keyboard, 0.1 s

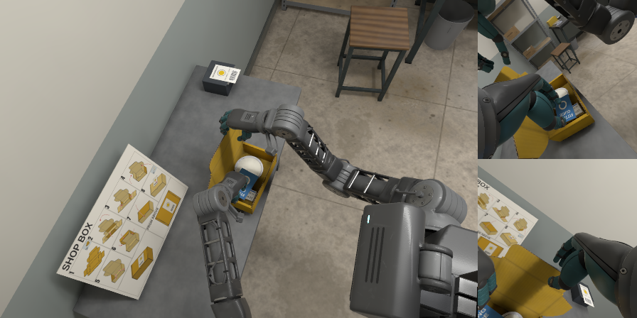R -88 884 527, -31 94 15, -86 -35 38, 33, tips 15 23 125, 21 71 126, 4 71 126, -12 72 122. L -80 1013 381, 0 100 4, -43 3 -90, 29, tips 15 -25 124, 21 -69 125, 4 -69 125, -12 -70 121. Base. Camera 1973, -7 89 45, 100 8 0

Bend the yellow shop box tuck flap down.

R> a2 f3 w3 l1 L> a5 f16 w2 e1
